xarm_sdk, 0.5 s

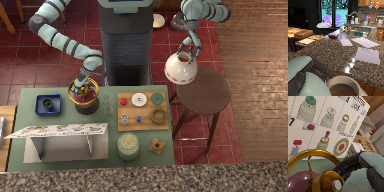R 529 -240 169, 0 -1 -100, 56 -83 0, 52, tips 12 5 104, 19 70 105, 3 69 106. L 560 223 466, 50 -52 -70, -72 -69 0, 33, tips 12 -7 104, 12 -69 105, 5 -38 52. Base. Camera 1219 -41 1432, -45 7 -89, 8 100 4
right.set_servo_cartesian([529.2, -240.1, 169.4, 179.8, 0.3, 34.4])
right.set_gripper_position(545)
right.move_thumb(11.8, 5.5, 104.3)
right.move_index(18.5, 70.1, 105.1)
right.move_middle(2.8, 69.4, 105.8)
left.set_servo_cartesian([560.1, 223.0, 465.5, 179.9, -45.7, -46.0])
left.set_gripper_position(351)
left.move_thumb(11.5, -7.4, 104.4)
left.move_index(11.7, -68.7, 105.2)
left.move_middle(5.5, -38.0, 52.4)
base.move(0.0, 0.0, 0.0)

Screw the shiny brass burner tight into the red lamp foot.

right.set_servo_cartesian([527.7, -241.0, 173.5, 180.1, 0.0, 67.0])
right.set_gripper_position(709)
right.move_thumb(12.1, -0.5, 104.4)
right.move_index(18.4, 79.5, 105.1)
right.move_middle(2.8, 78.6, 104.9)
left.set_servo_cartesian([559.7, 224.0, 466.2, 179.9, -45.7, -46.0])
left.set_gripper_position(191)
left.move_thumb(14.3, -36.2, 98.6)
left.move_index(15.4, -39.9, 98.2)
left.move_middle(5.5, -38.0, 52.3)
